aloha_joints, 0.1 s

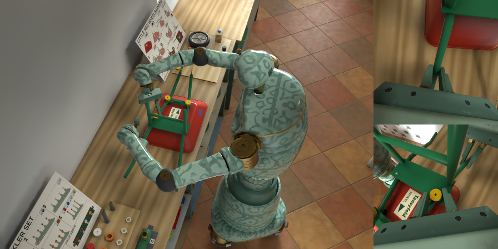R joints 98 5 -102 43 -73 104 -131, 542 17 959, -44 50 -75, 75 66 0, 33. L joints 86 38 -84 79 -109 91 -87, 562 178 897, -5 -34 -94, -99 14 0, 15. Torso joints 291. Base. Camera 67 1038 2391, 17 -57 -80, -96 -30 0
[1.508, 0.670, -1.459, 1.383, -1.902, 1.582, -1.521, 0.14, 1.709, 0.080, -1.782, 0.746, -1.266, 1.810, -2.294, 0.30, 0.291, 0.000, 0.000, 0.000]

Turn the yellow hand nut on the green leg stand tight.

[1.510, 0.670, -1.461, 1.379, -1.903, 1.584, -1.527, 0.00, 1.707, 0.142, -1.754, 0.861, -1.257, 1.699, -2.147, 0.00, 0.291, 0.000, 0.000, 0.000]
